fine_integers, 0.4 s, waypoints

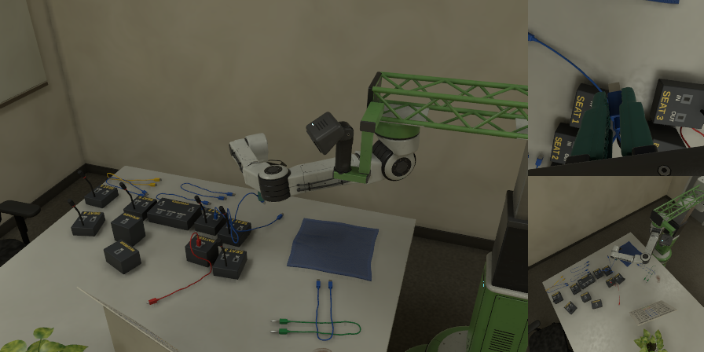R 809 -90 240, -4 -2 -100, -41 91 0, 14. Base. Camera 180 1429 1314, 32 -79 -51, -93 -36 -3
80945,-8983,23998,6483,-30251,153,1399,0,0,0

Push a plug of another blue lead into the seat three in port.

83474,4184,14607,3017,-34505,-503,0,0,-17,1
